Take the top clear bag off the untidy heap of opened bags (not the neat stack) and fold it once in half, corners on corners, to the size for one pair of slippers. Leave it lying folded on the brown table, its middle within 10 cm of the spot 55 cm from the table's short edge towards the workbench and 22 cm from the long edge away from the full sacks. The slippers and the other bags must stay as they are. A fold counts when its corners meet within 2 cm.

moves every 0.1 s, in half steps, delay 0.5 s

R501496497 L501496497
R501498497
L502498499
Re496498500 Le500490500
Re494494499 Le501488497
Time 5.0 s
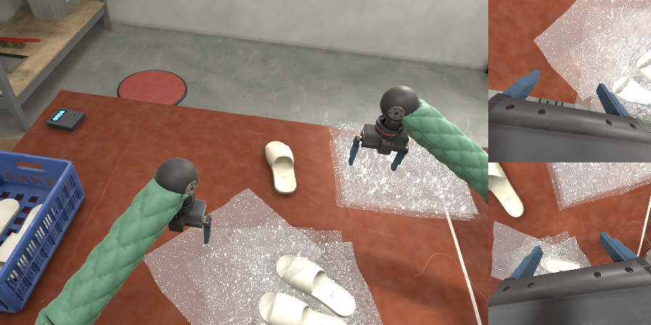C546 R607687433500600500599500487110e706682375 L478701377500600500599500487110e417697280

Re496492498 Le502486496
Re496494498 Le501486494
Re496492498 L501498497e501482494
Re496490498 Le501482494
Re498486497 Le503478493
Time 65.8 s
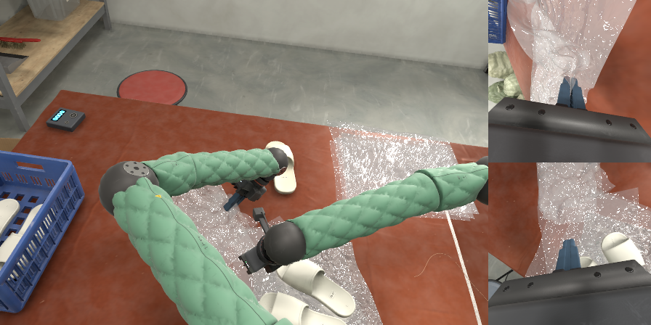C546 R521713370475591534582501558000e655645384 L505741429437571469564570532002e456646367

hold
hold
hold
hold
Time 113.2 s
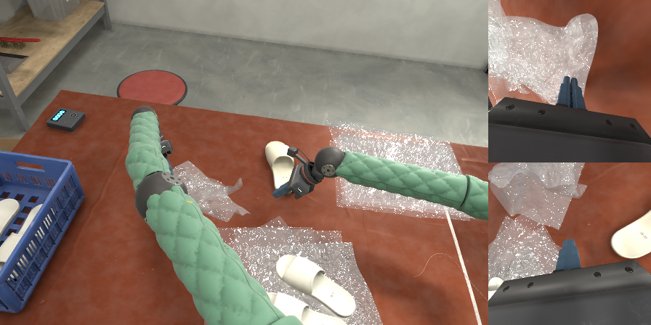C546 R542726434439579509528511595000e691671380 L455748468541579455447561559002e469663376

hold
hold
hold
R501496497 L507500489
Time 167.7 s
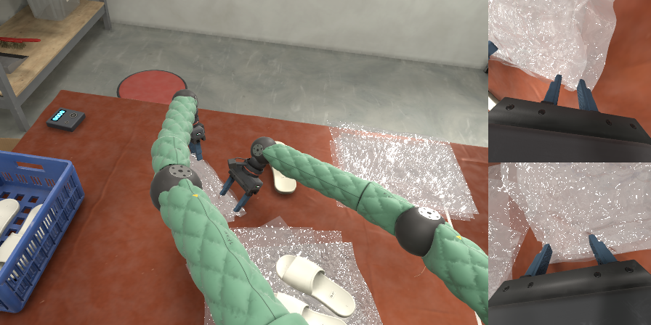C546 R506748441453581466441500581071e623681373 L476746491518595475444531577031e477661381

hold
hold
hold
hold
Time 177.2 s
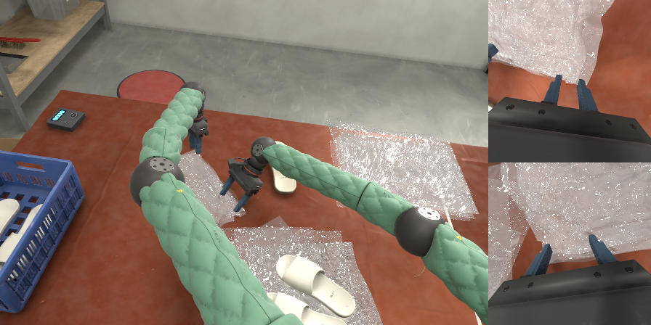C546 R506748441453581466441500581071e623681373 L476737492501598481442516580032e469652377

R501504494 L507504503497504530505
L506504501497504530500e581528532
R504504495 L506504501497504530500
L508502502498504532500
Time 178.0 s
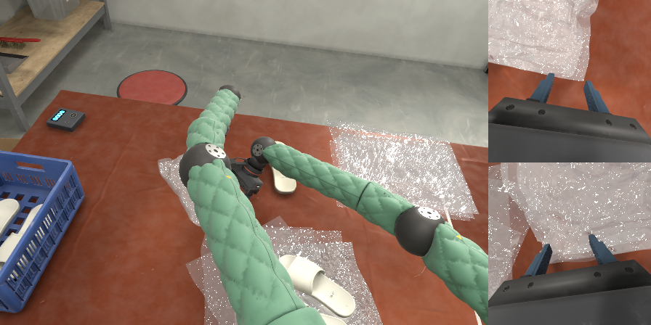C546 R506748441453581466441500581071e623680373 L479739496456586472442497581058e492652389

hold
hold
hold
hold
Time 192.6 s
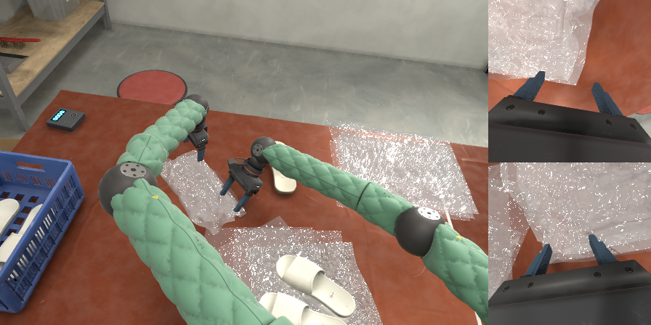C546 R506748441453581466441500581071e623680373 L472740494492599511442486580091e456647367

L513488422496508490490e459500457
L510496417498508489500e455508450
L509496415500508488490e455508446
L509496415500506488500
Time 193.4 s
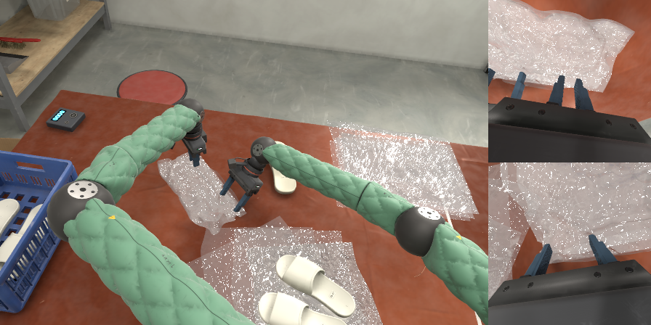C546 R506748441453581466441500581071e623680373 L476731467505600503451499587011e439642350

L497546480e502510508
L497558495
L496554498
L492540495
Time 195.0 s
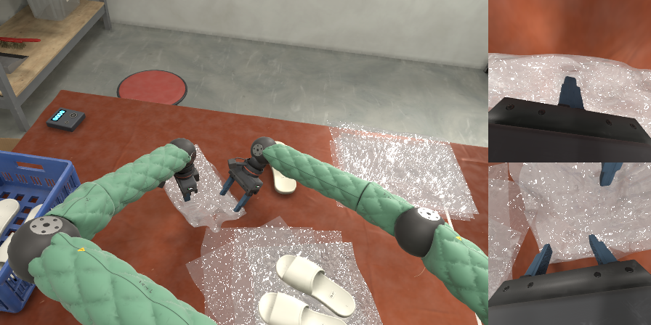C546 R506748441453581466441500581071e622681373 L470749444501600500456501590000e428647333

L463498490496500521500
L463498490497500518500
L461500491498500515500
L461498491497500511500
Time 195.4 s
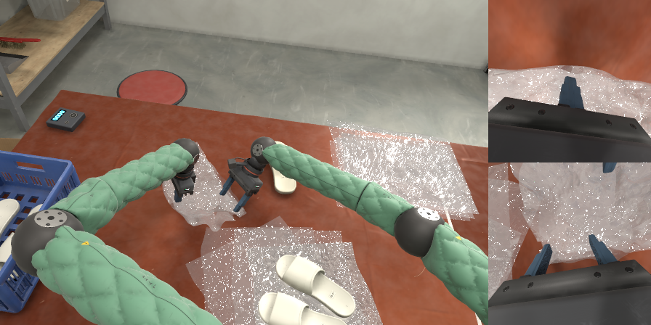C546 R506748441453581466441500581071e622680373 L463749442483599496456496590000e429645335

L465496489499500506500
L466496490
L470490493
Re458504486 L483464496503500493500e495492491
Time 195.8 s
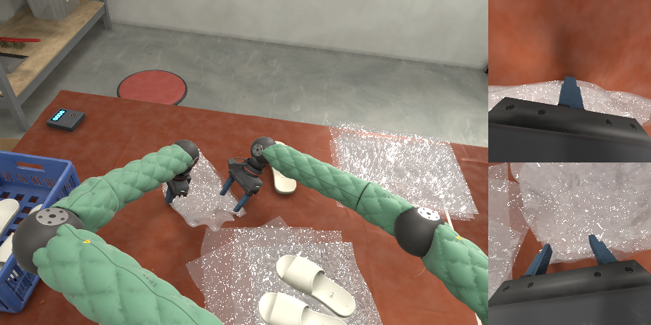C546 R506748441453581466441500581071e622680373 L455748441471595493457493590000e429645336

L496434498503500486500
L501420497504500483500
L502426499504500483500
L502454499503500489500
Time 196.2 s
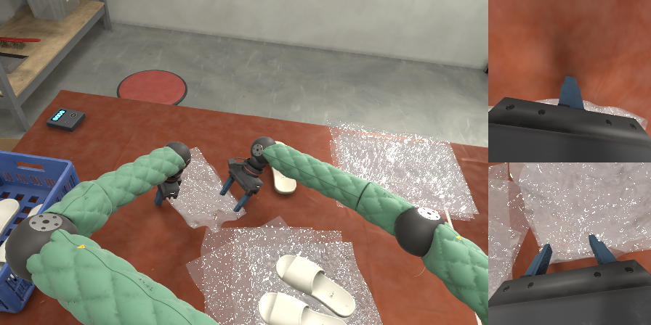C546 R506748441453581466441500581071e623680373 L447749439467594492458493590000e428645333

L502482499500500496500
hold
hold
hold
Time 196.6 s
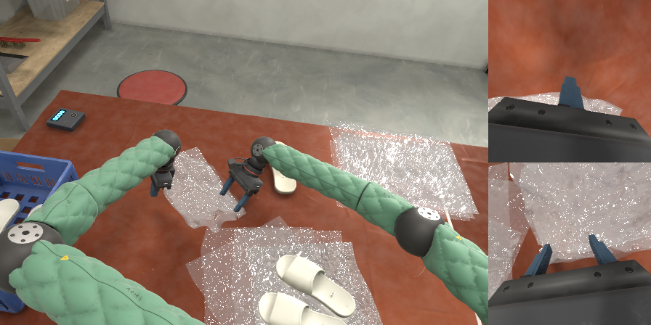C546 R506748441453581466441500581071e623680373 L445735438477597495457494590000e424643326

hold
hold
hold
hold
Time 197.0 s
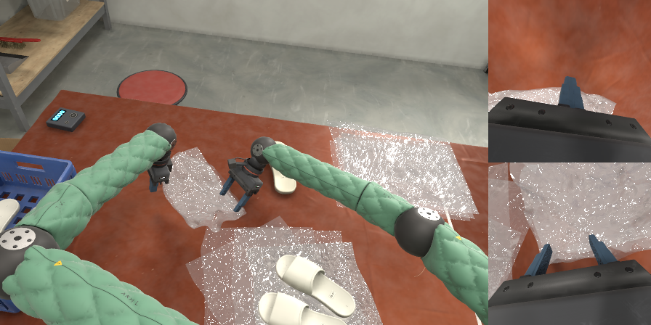C546 R506748441453581466441500581071e623680373 L446732439480598495457496590000e423642324

L533496512500498493500
L566498527502494485500e526500550
L578498532501494483500e530498552
L575496531501494483500e530504552
L575496531503494482500e528504546
L575496531503494482500
L578494532503494482500
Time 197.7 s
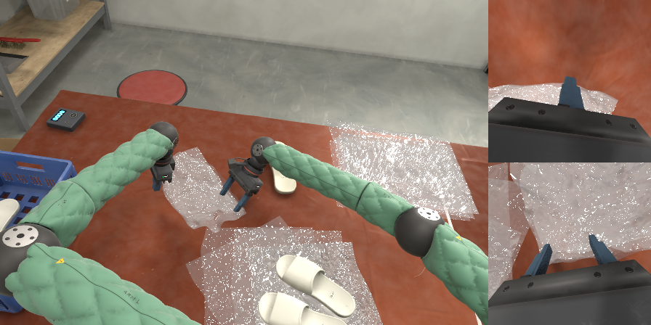C546 R506748441453581466441500581071e623680373 L450732441484599496455497589000e423642325

L570500530502494485500
L542520519501498490500
L508540505
L494548499
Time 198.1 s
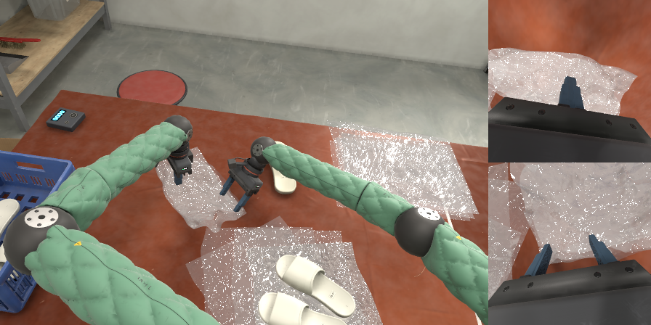C546 R506748441453581466441500581071e623680373 L467732449498600497451502587000e428641333

L494548499e516516523
L494538501e516514523
L494524501
L494520499
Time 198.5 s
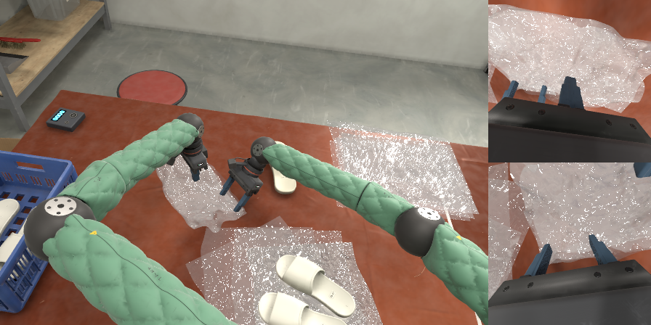C546 R506748441453581466441500581071e623680373 L478736454507600498449506586000e433643341

L493518500
L483512503503498505500
L473504505505498511500
L466500507504500514500
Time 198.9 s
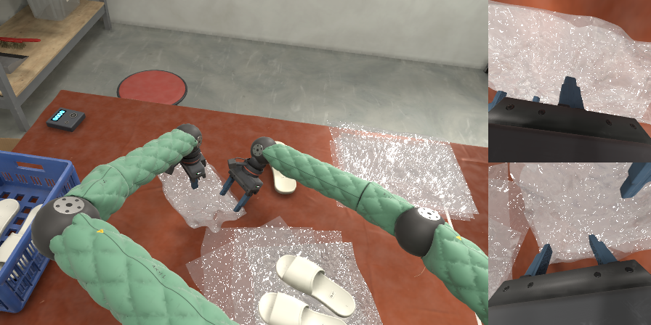C546 R506748441453581466441500581071e623681373 L477746455507600498449506586000e434646343

L466500507504500514500
L465500508504500514500
L464498506502500515500
L464500506502500515500
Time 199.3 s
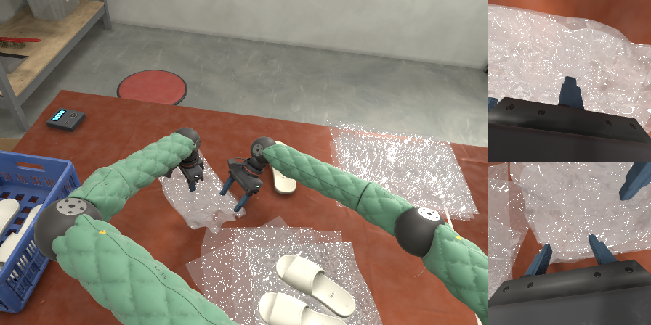C546 R506748441453581466441500581071e623681373 L474749455505600499448503586000e434647343

L466500507505500516500e512498516
L466500507505500516500
L464500506504500514500
L465500505502500515500
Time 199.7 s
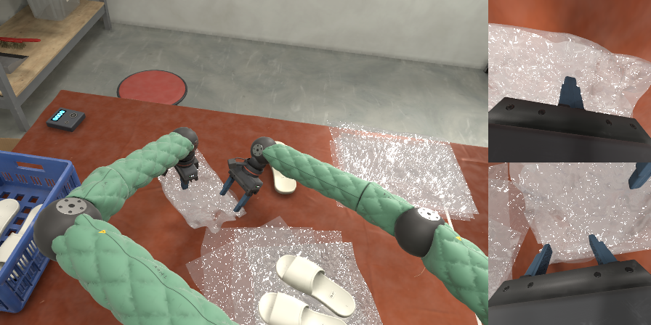C546 R506748441453581466441500581071e623681373 L467749457495600501449496586000e434647343

L462498507503500517500
L460498508505500516500
L460500508503498512500
L460500508502498511500
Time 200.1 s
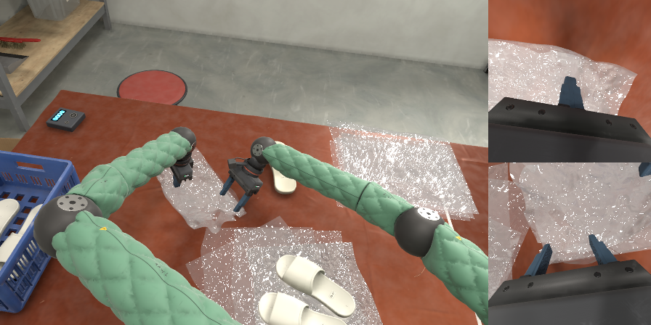C546 R506748441453581466441500581071e622680373 L460749459485599504449489586000e435645344

L463500509503500512500
L464500506505500511500e513502520
L462500507504500510500
L462500507502500508500
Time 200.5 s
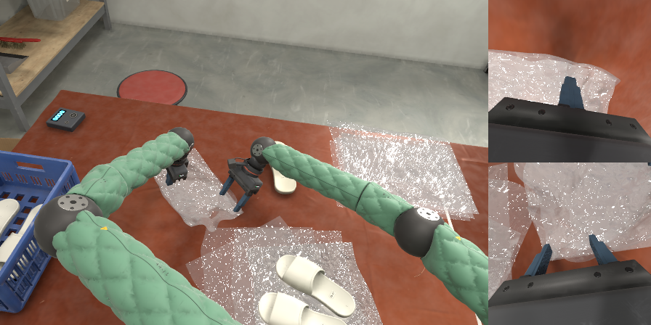C546 R506748441453581466441500581072e622681372 L453748460476597506451483585000e435645344

L465500508
L465500508
L464500506
L464500506
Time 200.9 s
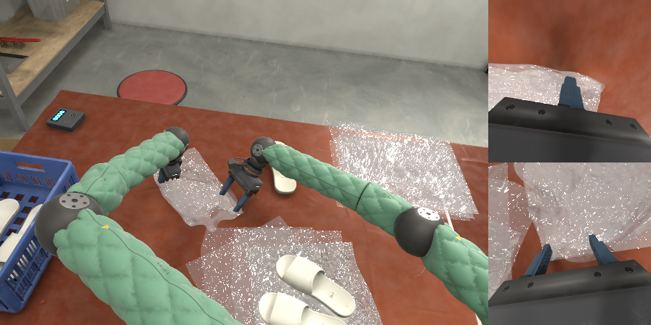C546 R506748441453581466441499581072e622681373 L446748462470595508452478585000e435645344

L466494507500500500500
L484462505498500492500
L499424503495500484500e502488503
L506406501495500480500e503482505
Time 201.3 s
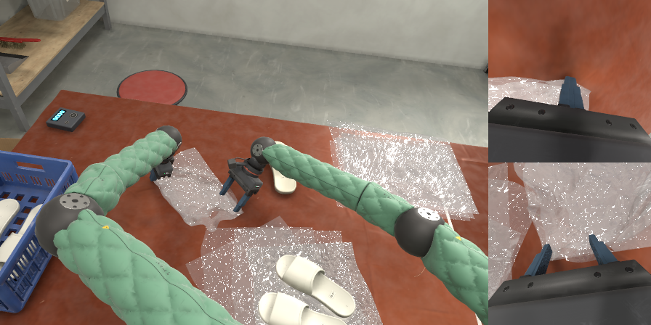C546 R506748441453581466441500581072e622681373 L438748464468594508453476585000e435645344

L507414500495500480500e505488509
L504448500497500488500e508496509
L502480499
hold
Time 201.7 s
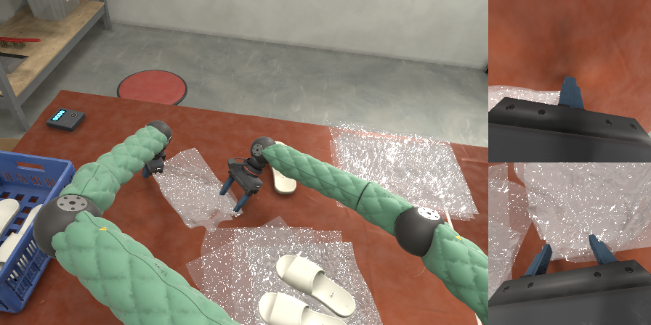C546 R506748441453581466441500581071e623681373 L433743466472596507452480585000e435645344

hold
hold
hold
hold
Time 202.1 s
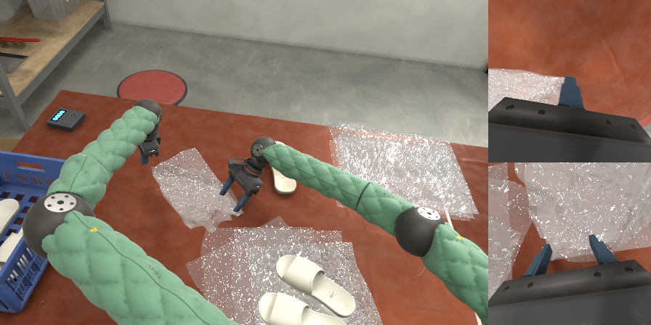C546 R506748441453581466441500581072e623680373 L434729466483599504450488586000e433641341

hold
hold
hold
hold
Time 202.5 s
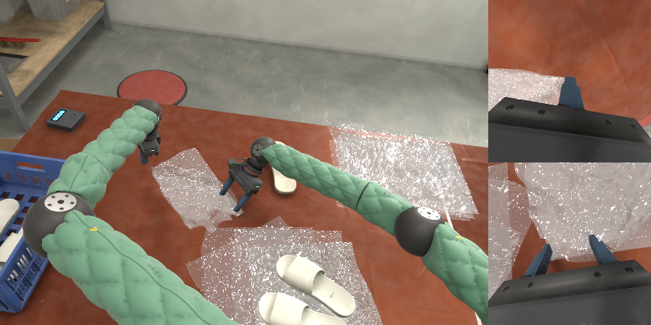C546 R506748441453581466441500581072e623680373 L434729466483599504450488586000e433641341

hold
hold
hold
hold
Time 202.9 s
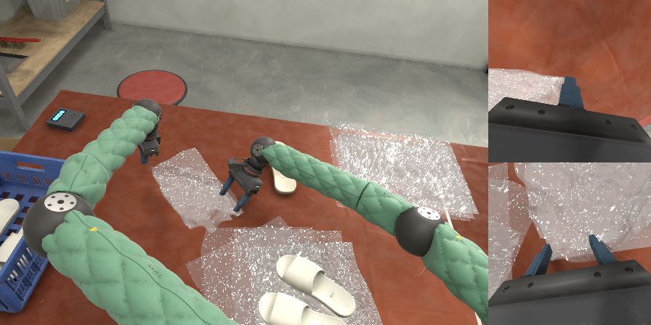C546 R506748441453581466441500581072e623680373 L434729466483599504450488586000e433641341

hold
hold
hold
hold
hold
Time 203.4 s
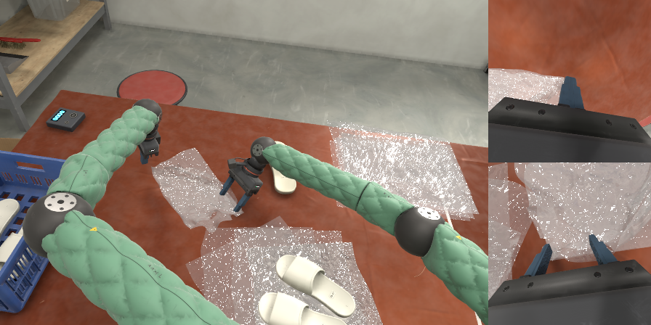C546 R506748441453581466441500581072e623680373 L434729466483599504450488586000e433641341

hold
hold
hold
hold
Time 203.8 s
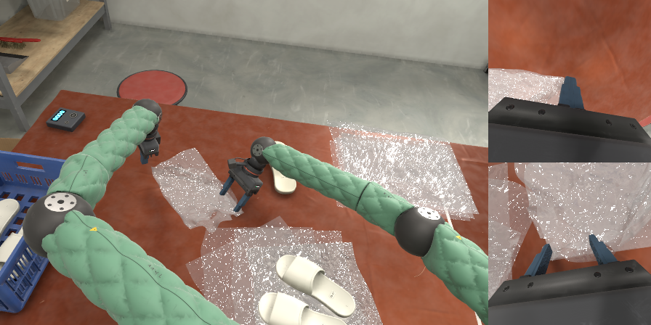C546 R506748441453581466441500581072e623680373 L434729466483599504450488586000e433641341

hold
hold
hold
hold
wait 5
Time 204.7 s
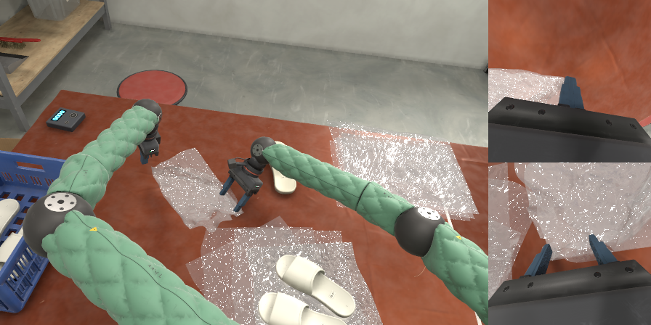C546 R506748441453581466441500581072e623680373 L434729466483599504450488586000e433641341

hold
hold
hold
hold
hold
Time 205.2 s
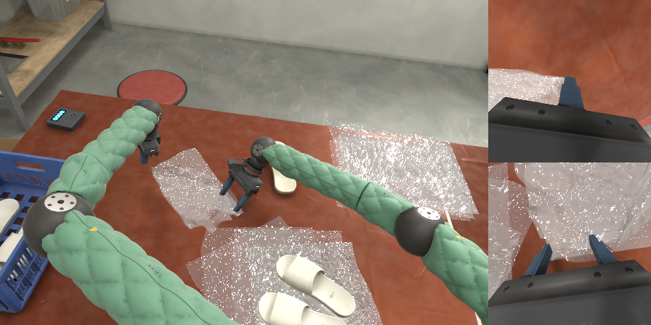C546 R506748441453581466441500581072e623680373 L434729466483599504450488586000e433641341

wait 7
L520486464500500493500
L543476432501500486500
L546472418501500483500
R504504495 L552478424501500483500
L569498441505496485500
L585518462509494488500e494506487
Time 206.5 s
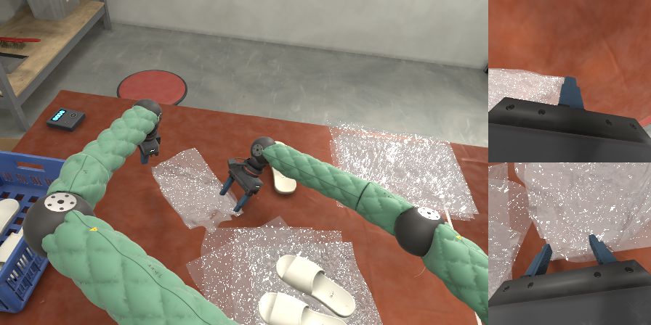C546 R506748441453581466441500581072e623680373 L434729466483599504450488586000e433641341

L593528469508494490500
R505504497 L588526474509494492500
L559522501512494493500
L523514533513496494500
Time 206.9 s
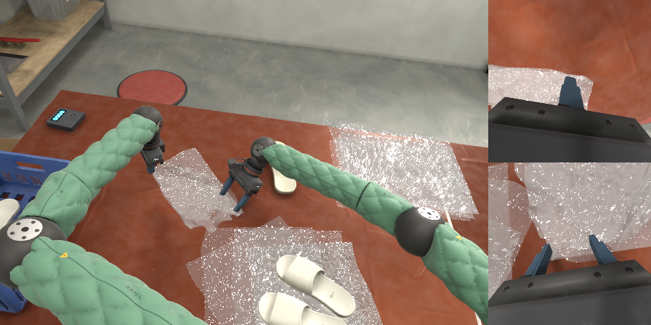C546 R506748441453581466441500581072e623680373 L444725451495600506449492586000e424641326

R504504495 L509510549514496496500
L509508549512496497500
L507504542511498498500e520504537
L508500540509500499500e521502539
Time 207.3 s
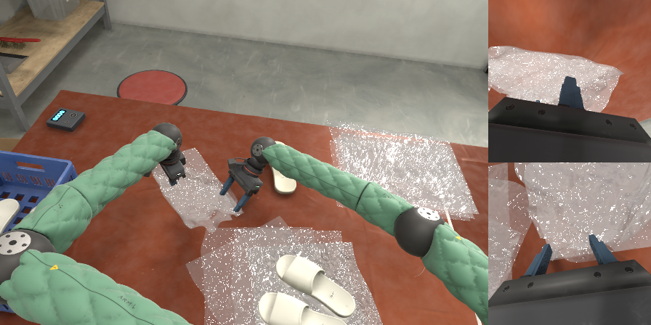C546 R506748441453581466441500581071e622680373 L463731444501599513444490582000e422643322

L506500541507500500500e522504540
L508500540506500499500e523508542
L508500540506500499500e524508539
L507500538507500500500e524506539
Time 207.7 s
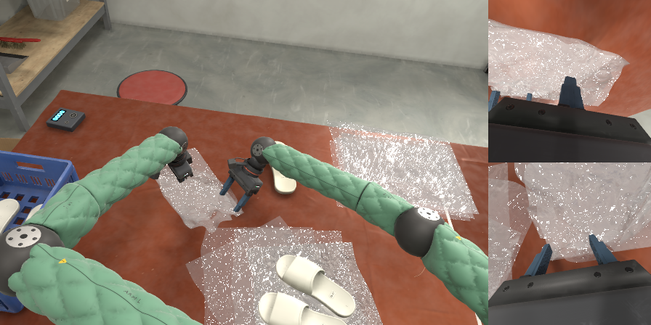C546 R506748441453581466441500581071e622680373 L466734454503597522441484579000e424644326

L509502534
L509506530500500500500
L511508526497500499500
L512506528498498501500
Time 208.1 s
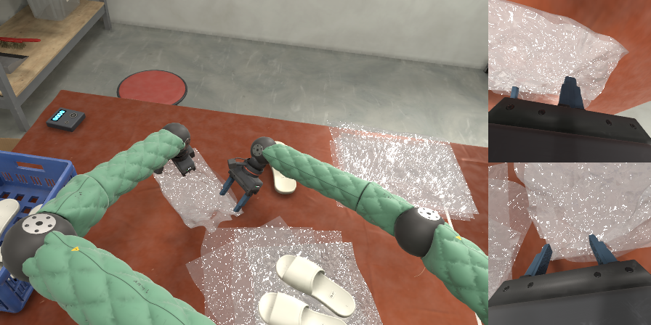C546 R506748441453581466441500581071e622680373 L468735463504596527441480578000e427644333

L513506529497500502500
L511506526
L507502515
L502498503
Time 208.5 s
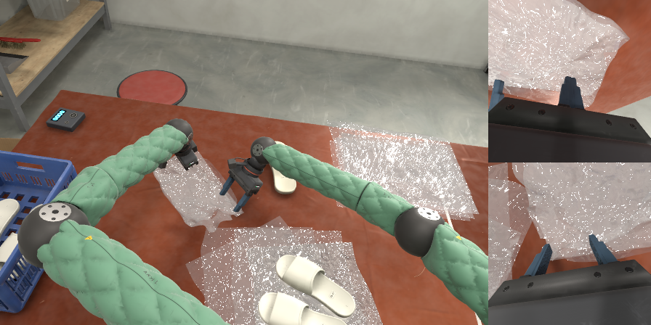C546 R506748441453581466441500581071e623680373 L469737471505595530441479578000e431644339

hold
hold
hold
hold
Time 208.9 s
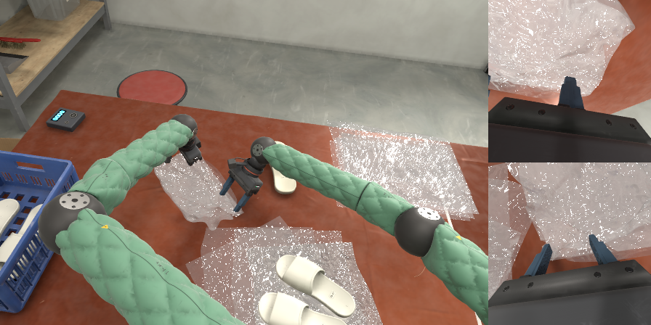C546 R506748441453581466441500581071e623680373 L471739478504596527441480578000e436645346

hold
L502496499
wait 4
L501468486489500502500
Re460504485 L498440478476500503500e520480525
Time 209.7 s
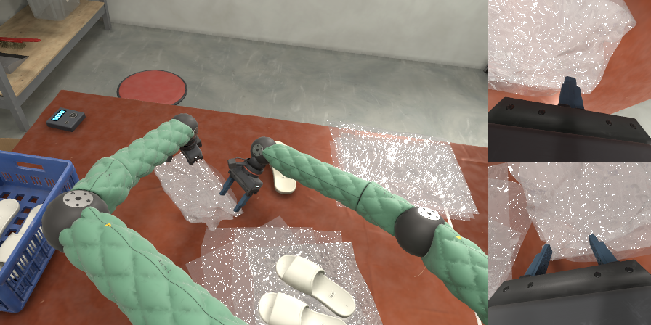C546 R506748441453581466441500581071e623680373 L472739479504596527441480578000e437646347

L492432498470500504500e542478549
L488440522470500504500e561488568
L494462520480500503500
L499484506
hold
L499494498
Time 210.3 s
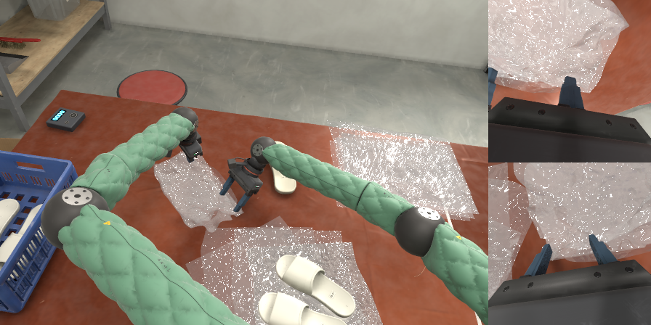C546 R506748441453581466441500581072e623680373 L471734476503598519441486580000e438643348

R504504495 L502496499
hold
hold
hold
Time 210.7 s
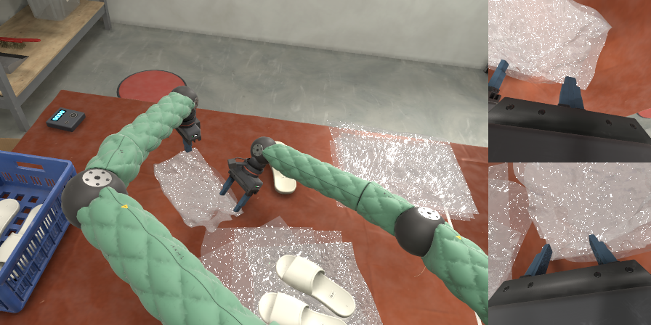C546 R506748441453581466441500581071e623680373 L469726480502600505441497581000e444640355

hold
hold
hold
hold
